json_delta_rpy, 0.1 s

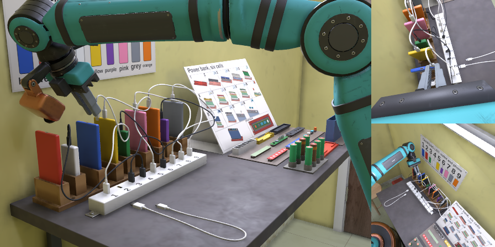R 735 300 206, 10 -54 -84, -98 -18 0, 11. Base. Camera -55 753 384, 71 -67 -23, -69 -73 -1

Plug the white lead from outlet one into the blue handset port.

{"arm": {"position": {"x": -0.3, "y": -0.3, "z": 0.6}, "grip": 0.00}}
